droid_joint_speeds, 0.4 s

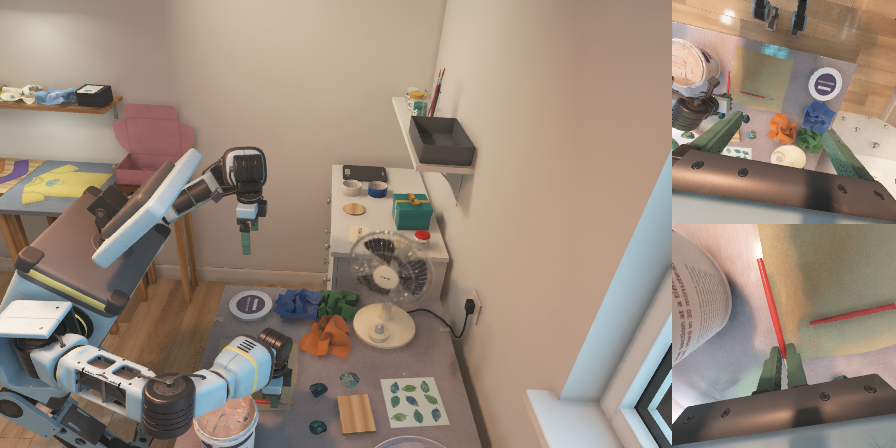R joints 124 27 -105 89 -88 76 -119, 557 -132 42, 0 0 -100, 1 100 0, 9. L joints 150 23 -76 86 -64 115 -108, 461 105 407, 0 0 -100, 0 100 0, 110. Torso joints 336. Base. Camera 683 -988 1129, 1 86 -52, 100 3 6

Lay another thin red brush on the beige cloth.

[0.01, -0.11, 0.02, -0.03, 0.02, 0.02, 0.55, 0.94, 0.00, 0.00, 0.00, 0.00, 0.00, 0.00, 0.00, 0.00, 0.000, 0.000, 0.000, 0.000]
